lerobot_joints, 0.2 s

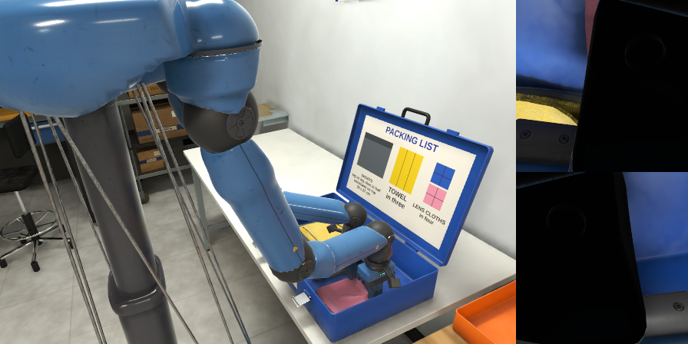R joints -16 15 66 0 -80 -76, 501 -93 47, 2 0 -100, 100 5 2, 2. L joints -26 19 59 -1 -78 -61, 496 17 47, 1 0 -100, -100 -5 -1, 2. Torso joints 836. Base. Camera -39 -725 850, 29 86 -43, 93 -35 -7
{"right_j1.pos": -16.4, "right_j2.pos": 14.6, "right_j3.pos": 66.1, "right_j4.pos": -0.2, "right_j5.pos": -79.7, "right_j6.pos": -76.4, "right_grip.pos": 2, "left_j1.pos": -25.8, "left_j2.pos": 19.2, "left_j3.pos": 59.2, "left_j4.pos": -0.6, "left_j5.pos": -77.8, "left_j6.pos": -61.0, "left_grip.pos": 2, "t1.pos": 836.3, "forward.pos": 0.0, "left.pos": 0.0, "turn_left.pos": 0.0}

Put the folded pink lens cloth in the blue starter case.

{"right_j1.pos": -16.4, "right_j2.pos": 15.0, "right_j3.pos": 65.1, "right_j4.pos": -0.2, "right_j5.pos": -79.2, "right_j6.pos": -76.5, "right_grip.pos": 4, "left_j1.pos": -25.8, "left_j2.pos": 19.5, "left_j3.pos": 58.6, "left_j4.pos": -0.5, "left_j5.pos": -77.4, "left_j6.pos": -61.0, "left_grip.pos": 4, "t1.pos": 836.3, "forward.pos": 0.0, "left.pos": -0.1, "turn_left.pos": 0.0}
